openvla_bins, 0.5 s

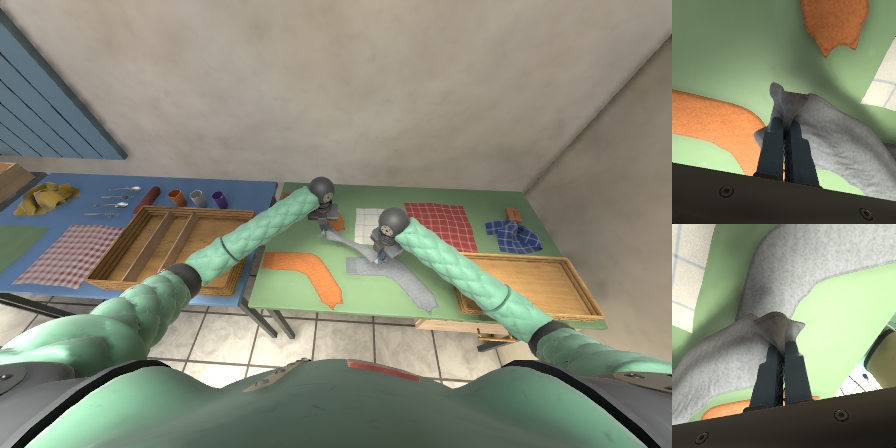R 169 120 827, 0 61 79, 55 67 -51, 4. L -48 14 910, 0 61 79, 100 2 -1, 4. Base. Head 0 52. Camera 1667, 0 -61 -79

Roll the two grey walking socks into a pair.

178 143 116 128 128 126 4 177 145 114 128 125 126 4 128 128 128 128 128
